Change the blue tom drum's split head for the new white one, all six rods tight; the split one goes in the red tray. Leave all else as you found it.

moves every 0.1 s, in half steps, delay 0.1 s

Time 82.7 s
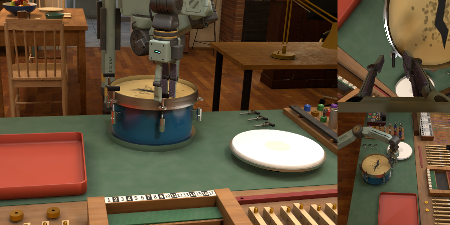C520 R504592555500600500545500589048e532547640

R524500500500506500500
R544500503500510500500
R543500511500514500500
R527500520500514500500
R520500529500514500500
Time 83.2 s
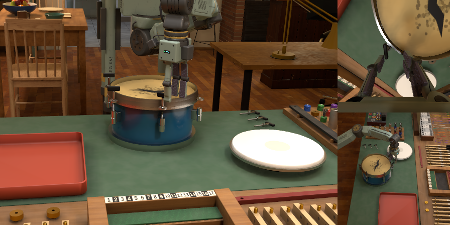C520 R512592557500600500553500585049e537548643

R522500537500514500500e540510527
R512500533502512500500
R494500524502512500500
R468500526502514500500
R454500531500514500500
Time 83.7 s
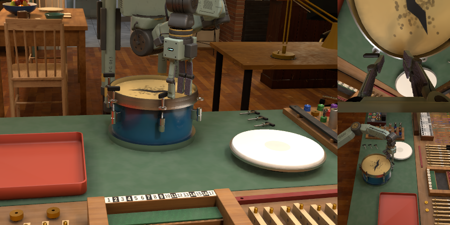C520 R512592565500600500563500578048e543548648

R459500513500514502500
R473500488500514502500
R476500470502514500500
R475500462500514500500
R488500463500514500500
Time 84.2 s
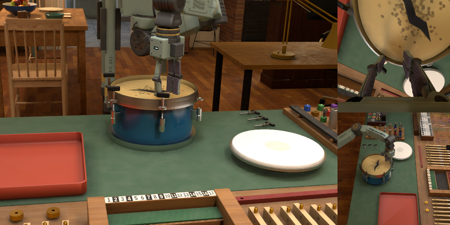C520 R504592562500600500572500569048e539550643

R508502469500514500500
R530502462500514500500e479506481
R543502455498512500500
R542502471498512500500
R534500500500514500500
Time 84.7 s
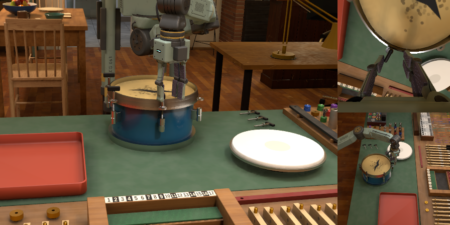C520 R510592553499600500580500560048e534552638

R533498520500514498500
R536498528500512498500
R522500527500512500500
R502500526500514500500
R480500535500514500500e522488525
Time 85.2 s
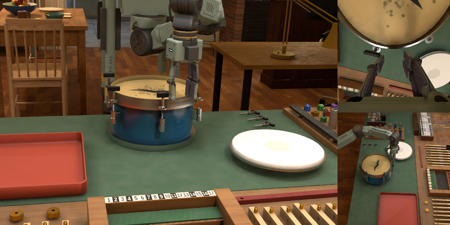C520 R516592559500600500587500550048e541552644

R471500546500514500500
R470500528500514500500
R472500500502514500500
R465502480502514502500
R460500473500514500500
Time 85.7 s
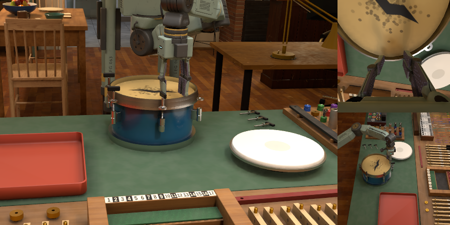C520 R509592563500600500592500538047e542551645

R474500470500514500500
R496500468500514500500
R515502455500512500500
R522502442500512500500e454508465
R525502458500512500500
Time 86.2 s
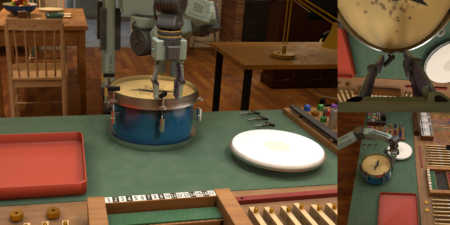C520 R508592553500600501596500527048e532553637

R529500488498514500500
R538498505498514498500
R545498511500512498500
R533500516500512500500
R514500523500514500500
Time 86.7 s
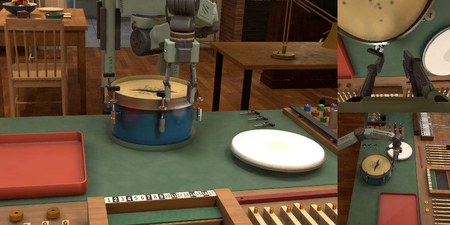C520 R517592553500600500599500515048e535554638

R497500540500514500500
R491498553500514500500e543488541
R484498537500514500500
R473498512500514500500
R460502495502514500500
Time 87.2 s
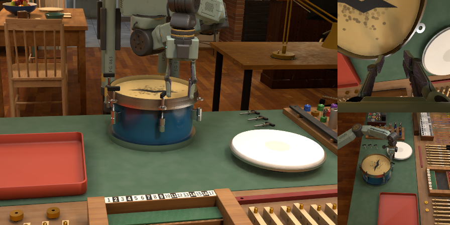C520 R514592561500600499600500502048e542553645

R453502491502514500500
R468502494
hold
R500500500
hold
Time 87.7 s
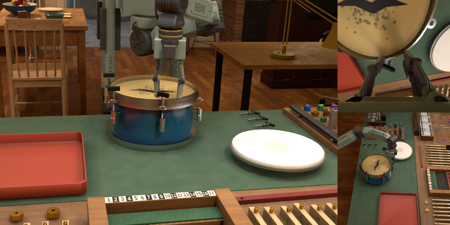C520 R508592560500600500600500496048e539553642

R500500498
R497500488500506500500
R496500472500512500500
R497500450498514500500
R498500440498512500500e443502458
R509500455
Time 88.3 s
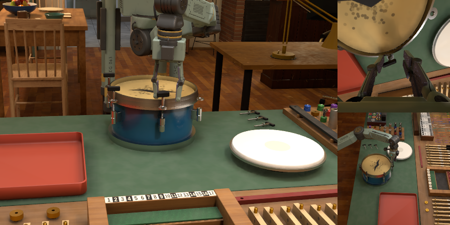C520 R507592553500600500599500488048e531554635

R523500478500502500500
R542500493
R548500499
R539500509
R520500525
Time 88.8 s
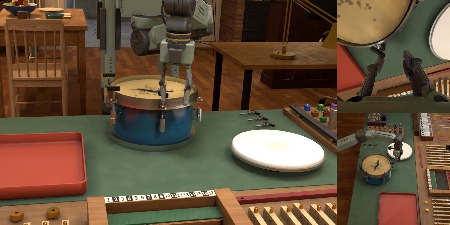C520 R515592549500600500599500487048e531555635

R509500546
R504500560e557488548
R491498547
R475500520
R458502503
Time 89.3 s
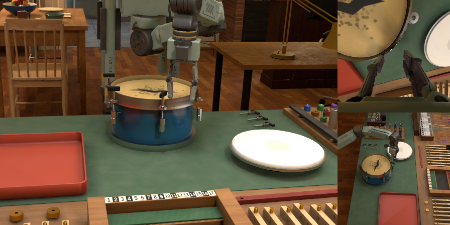C520 R515592559500600500599500487048e541553643

R450500501
R454500501
R464498500500504500500
R479498491500518500500
R489496483500534500500e481498485
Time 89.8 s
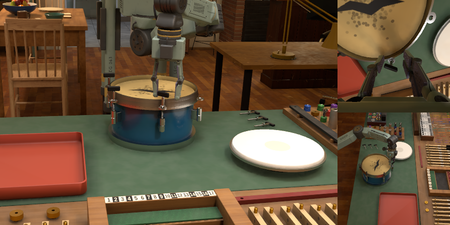C520 R505592560500600500599500484048e538554640

R493494478500544500500e477498483
R492494476500548500500e475502482
R495496480500540500500
R497496486500528500500
R497498492500516500500
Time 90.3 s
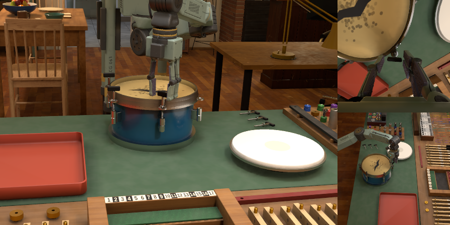C520 R503591554500600500586500449048e532554636

hold
hold
hold
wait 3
R500500500500500500483
hold
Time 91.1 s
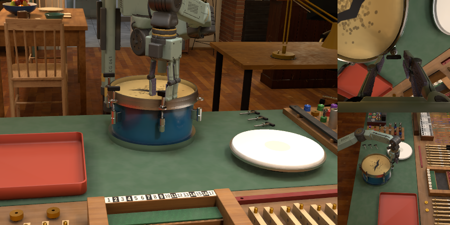C520 R503591554500600500584500445048e531554636

hold
hold
hold
hold
hold
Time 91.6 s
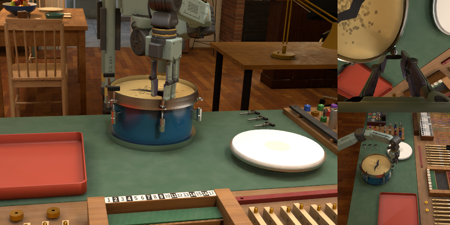C520 R503591554500600500584500445035e531554636

hold
R502500500500476500500
R504498500500432500500e500492504
R506498500500400500500
R508498499500388500500e500488506
R508498501500390500500e501486508
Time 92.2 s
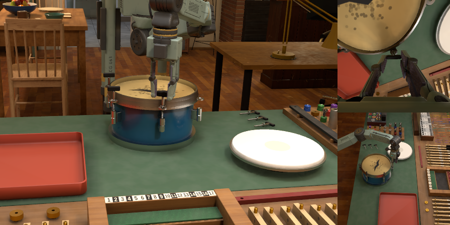C520 R504591553500600500600500494035e531553636

R508498501500390500500e503488510
R506498504500388500500e503488508
R506498506500388500500
R504500506500388500500e505486510
R504500506500390500500
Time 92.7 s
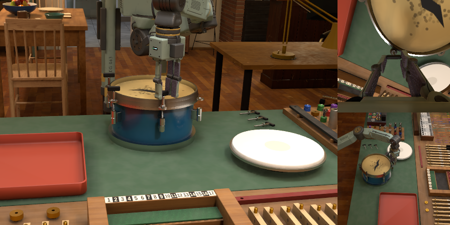C520 R506590554500600500557501582035e532550639

R502496506502390500500e497482508
R501492508502390500500
R500490506500414500500
R500494504500456500500
hold
